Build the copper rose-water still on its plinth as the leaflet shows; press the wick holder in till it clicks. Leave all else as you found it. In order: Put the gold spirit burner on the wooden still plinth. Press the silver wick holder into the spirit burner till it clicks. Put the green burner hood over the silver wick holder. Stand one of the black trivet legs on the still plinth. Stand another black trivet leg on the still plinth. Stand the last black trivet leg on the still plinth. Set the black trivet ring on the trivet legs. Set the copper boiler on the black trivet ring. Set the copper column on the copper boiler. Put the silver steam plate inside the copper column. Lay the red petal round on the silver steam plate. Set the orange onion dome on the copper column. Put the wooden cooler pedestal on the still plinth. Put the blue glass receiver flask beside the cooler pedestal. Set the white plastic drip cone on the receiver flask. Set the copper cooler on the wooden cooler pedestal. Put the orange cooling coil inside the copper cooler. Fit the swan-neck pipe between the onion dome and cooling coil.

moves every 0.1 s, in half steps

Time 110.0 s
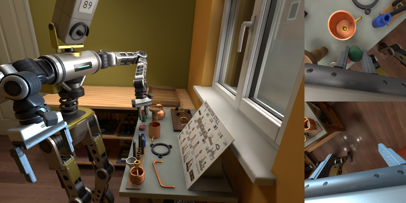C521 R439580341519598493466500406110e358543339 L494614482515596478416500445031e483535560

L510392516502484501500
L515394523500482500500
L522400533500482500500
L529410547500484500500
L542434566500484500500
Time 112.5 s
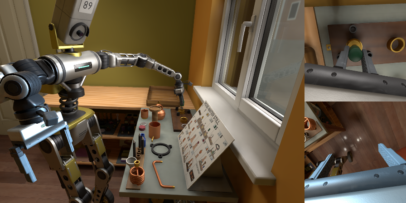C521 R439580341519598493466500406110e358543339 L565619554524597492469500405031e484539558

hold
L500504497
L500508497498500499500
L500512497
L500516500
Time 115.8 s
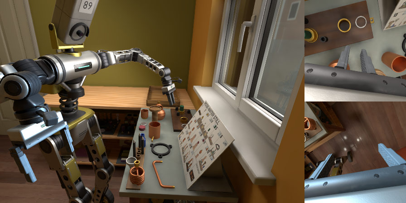C521 R439580341518598493466500406110e358543339 L539605512528595484450500414028e474531569

L440500412497510497500
L442500410497512497500e526490475
L442500410497512497500
L443500412498512496500
L442500413497512497500
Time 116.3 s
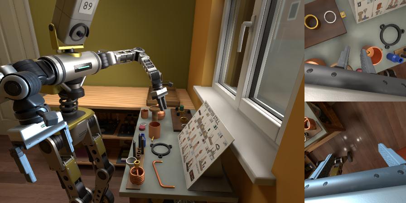C521 R439580341518598493466500406110e359544339 L523605488529593479441500419028e481529562

L440500412497510497500
L440500412498510499500
L442500410498512499500e547494430
L443500412497512497500e544496428
L443500412497510497500e541504422
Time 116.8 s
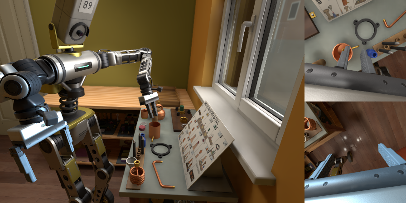C521 R439580341519598493466500406110e358543339 L507605463529592474433500426028e493529545

L440504412497510497500e537508414
L440506412497512497500e531514406
L445512416497512497500e524516405
L460524436496508499500
L472532459497506500500
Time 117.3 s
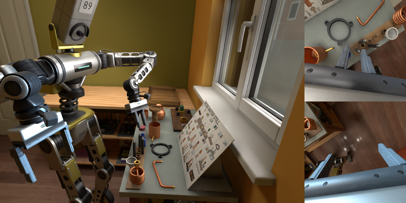C521 R439581341518598493466500406110e358543339 L492608441528591469426500433028e501533521

L487522481
hold
L500502500
hold
L500502500
L500518500
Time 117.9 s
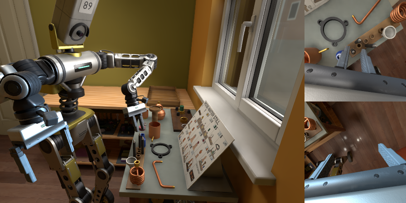C521 R439580341519598493466500406110e359543339 L491611438528591468425500434028e501536518

L499536502
L500544500
L500546500
L500540500
L500528500e498514493
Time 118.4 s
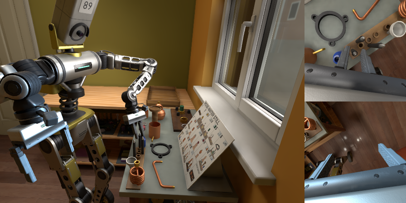C521 R439580341519598493466500406110e358543339 L491622438528591468425500434028e501544517

L502514501e500502497
hold
hold
L500500500500500500473
hold
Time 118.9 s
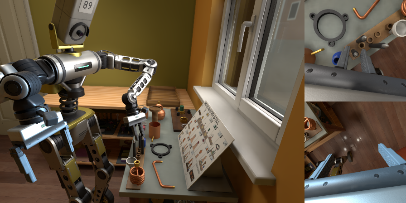C521 R439580341519598493466500406110e358543339 L491624438528591468425500434016e501544516

hold
hold
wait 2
L500474500
L500446500500498500500
L506420508501492498500
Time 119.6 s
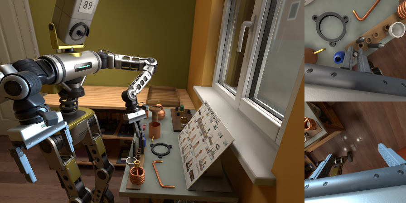C521 R439580341519598493466500406110e358543339 L491618438528591468425500433013e501541517

L516408518500484500500e501440524
L531412538500480500500e495438547
L545426555500480500500e487450572
L558450571500480500500e478468583
L566472580500478500500e471484585
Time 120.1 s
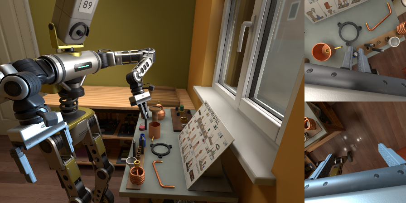C521 R439581341518598494466500406110e358543339 L500598451533591474438500422013e498527532

L568490584500478500500e467496584
L569502586500480500500e463504576
L569508586501480498500
L569510586501478498500
L568510587500478500500
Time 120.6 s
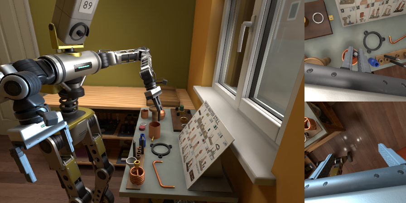C521 R439580341519598493466500406110e358543339 L519598474538591481455500411013e488528553

L567508586500480500500
L567508586500480500500e467504540
L568508584500478500500e474502528
L569508586501478498500e477506525
L569510586501480498500e481508520
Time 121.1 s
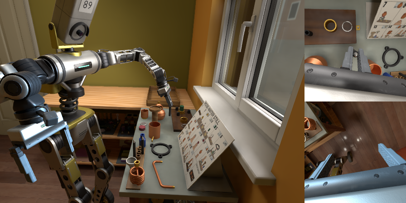C521 R439581341519598493466500406110e358543339 L537600498541591489474500404013e479530564

L567508586500480500500e487506513
L567508586500478500500e491500508
L567508586500478500500
L568508584501480498500
L568508584501480498500
